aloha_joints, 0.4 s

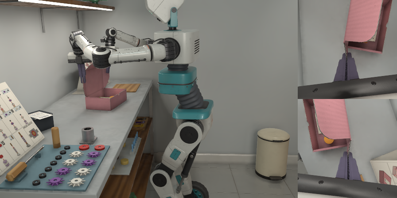R joints 80 31 -60 81 83 -100 -25, 554 -144 183, 8 23 -97, 95 -32 1, 2. L joints 85 35 -68 80 89 -95 -28, 557 167 182, 8 -23 -97, -95 -30 -1, 2. Torso joints 337. Base. Camera -322 1683 512, 30 -92 -25, -95 -30 -3
[1.482, 0.619, -1.194, 1.399, 1.552, -1.662, -0.496, 0.01, 1.399, 0.542, -1.054, 1.411, 1.447, -1.739, -0.436, 0.01, 0.337, 0.000, 0.000, 0.000]

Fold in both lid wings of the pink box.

[1.481, 0.673, -1.220, 1.605, 1.483, -1.614, 0.060, 0.00, 1.366, 0.575, -1.049, 1.613, 1.357, -1.728, 0.120, 0.00, 0.337, 0.000, 0.000, 0.000]
